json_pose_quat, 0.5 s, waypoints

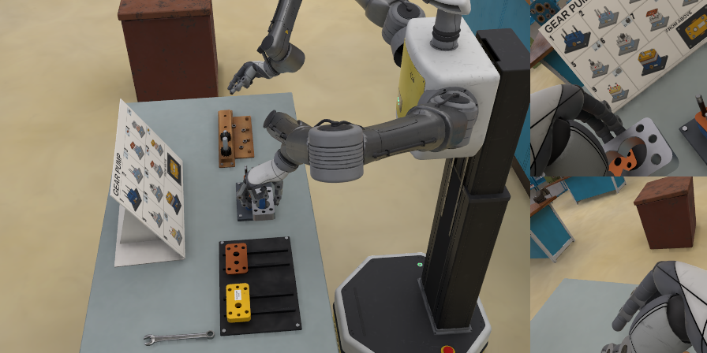R 599 -379 158, 76 28 -59, 20 -96 -21, 8, tips 16 34 135, 16 68 135, 7 47 80, -11 44 71. L 530 160 152, -1 0 -100, -100 -2 1, 53, tips 13 -16 134, 26 -84 136, 7 -84 135, -11 -47 60. Base. Camera 555 1336 1279, -2 -75 -66, -100 6 -3
{"right": {"position": [0.599, -0.379, 0.158], "rotation": [0.138, -0.890, -0.044, -0.433], "gripper": 0.008, "thumb": [0.016, 0.034, 0.135], "index": [0.016, 0.068, 0.135], "middle": [0.007, 0.047, 0.080], "ring": [-0.011, 0.044, 0.071]}, "left": {"position": [0.530, 0.160, 0.152], "rotation": [0.003, 0.713, -0.701, -0.001], "gripper": 0.053, "thumb": [0.013, -0.016, 0.134], "index": [0.026, -0.084, 0.136], "middle": [0.007, -0.084, 0.135], "ring": [-0.011, -0.047, 0.060]}, "base": [0.000, 0.000, 0.000]}

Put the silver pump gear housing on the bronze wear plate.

{"right": {"position": [0.599, -0.380, 0.158], "thumb": [0.016, 0.033, 0.134], "index": [0.016, 0.069, 0.136], "middle": [0.006, 0.047, 0.080]}, "left": {"position": [0.550, 0.003, 0.144], "rotation": [0.006, 0.716, -0.698, -0.001], "gripper": 0.038, "thumb": [0.015, -0.039, 0.130], "index": [0.025, -0.073, 0.134], "middle": [0.007, -0.073, 0.132]}}
